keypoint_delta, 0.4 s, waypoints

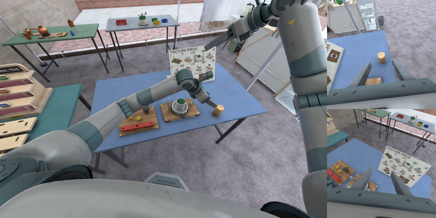R 242 237 578, -45 70 55, 78 0 63, 71. L 273 470 426, 71 69 17, 24 0 -97, 78. Base. Camera 663, 0 79 61, 100 0 0

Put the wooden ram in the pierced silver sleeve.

R500500500500500500500500500 L574575520502499501501498500
